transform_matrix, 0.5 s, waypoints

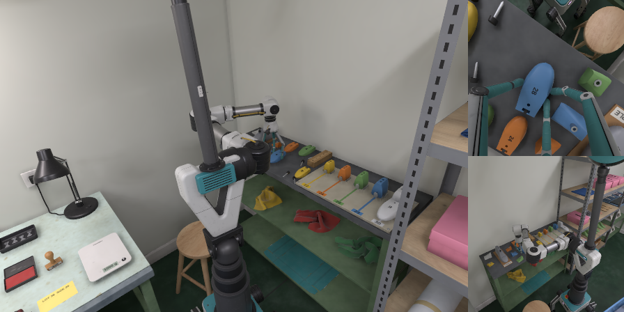R 398 -517 5, -6 -2 -100, 97 22 -7, 48, tips 0 -60 199, 14 9 200, -13 9 200. Base. Camera -764 304 813, 78 -39 -49, -49 -87 -9
matrix: -0.225 0.972 -0.064 0.398 0.974 0.225 -0.016 -0.517 -0.002 -0.066 -0.998 0.005; gripper: 0.048; thumb: 0.000 -0.060 0.199; index: 0.014 0.009 0.200; middle: -0.013 0.009 0.200
base: 0.000 0.000 0.000

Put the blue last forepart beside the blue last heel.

matrix: -0.225 0.972 -0.064 0.398 0.974 0.225 -0.016 -0.517 -0.001 -0.066 -0.998 0.004; gripper: 0.031; thumb: 0.000 -0.036 0.199; index: 0.001 -0.002 0.196; middle: -0.003 -0.005 0.195
